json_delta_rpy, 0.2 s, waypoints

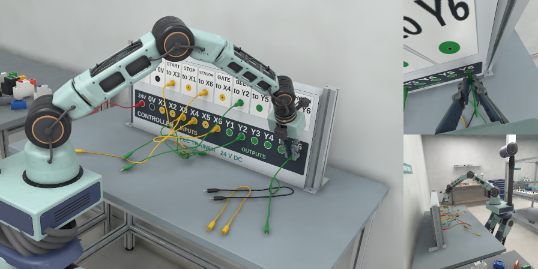R 625 -419 133, 50 -2 -86, -6 -100 -1, 11. Base. Camera -714 -863 796, 79 46 -41, 52 -85 6

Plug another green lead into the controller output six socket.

{"arm": {"position": {"x": 4.2, "y": -0.6, "z": 1.0}, "rotation": {"roll": -0.2, "pitch": -0.4, "yaw": -0.1}, "grip": 0.00}, "base": {"forward": 0.2, "left": 0.0, "turn_left": 0.0}}
